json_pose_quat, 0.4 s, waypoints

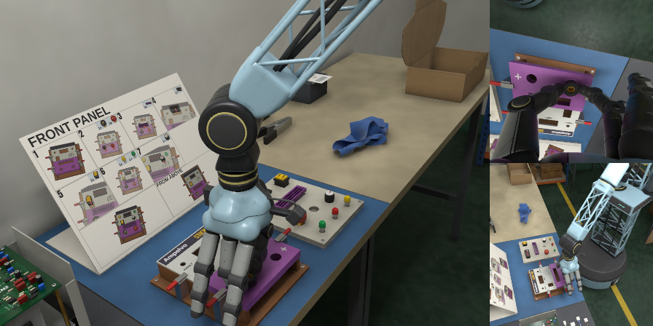R 756 239 83, -1 1 -100, 30 96 1, 24, tips 0 -25 175, 30 107 171, 0 22 178, -30 103 173. Camera 592 814 621, 23 -85 -48, -97 -22 -7
{"arm": {"position": [0.756, 0.239, 0.083], "rotation": [0.003, -0.150, -0.989, -0.003], "gripper": 0.024, "thumb": [0.000, -0.025, 0.175], "index": [0.030, 0.107, 0.171], "middle": [0.000, 0.022, 0.178], "ring": [-0.030, 0.103, 0.173]}}

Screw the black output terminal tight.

{"arm": {"rotation": [0.003, -0.537, -0.844, -0.004], "gripper": 0.009, "thumb": [0.000, -0.014, 0.172], "index": [0.030, 0.101, 0.174], "middle": [0.000, 0.001, 0.170], "ring": [-0.030, 0.096, 0.176]}}
